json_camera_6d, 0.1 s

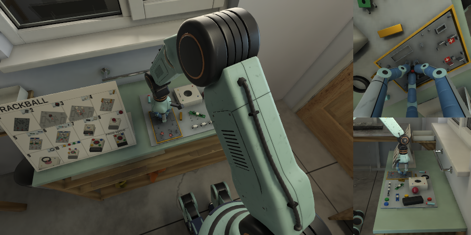R -66 -4 794, 1 55 84, -73 58 -37, 11, tips 0 -13 147, 11 7 146, -12 7 146. Base. Head -17 57. Camera 698, 0 -54 -84
{"arm": {"position": [-0.066, -0.004, 0.794], "rotation": [0.684, 0.608, -0.404, -0.730, 0.575, -0.369], "gripper": 0.011, "thumb": [0.000, -0.013, 0.147], "index": [0.011, 0.007, 0.146], "middle": [-0.012, 0.007, 0.146]}, "base": [0.000, 0.000, 0.000], "head": [-0.301, 0.999]}

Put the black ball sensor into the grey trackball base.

{"arm": {"position": [-0.066, -0.004, 0.795], "rotation": [0.684, 0.608, -0.404, -0.730, 0.575, -0.369], "gripper": 0.000, "thumb": [0.000, -0.009, 0.145], "index": [0.006, 0.005, 0.143], "middle": [-0.006, 0.004, 0.144]}, "base": [0.000, 0.000, 0.000], "head": [-0.301, 0.998]}
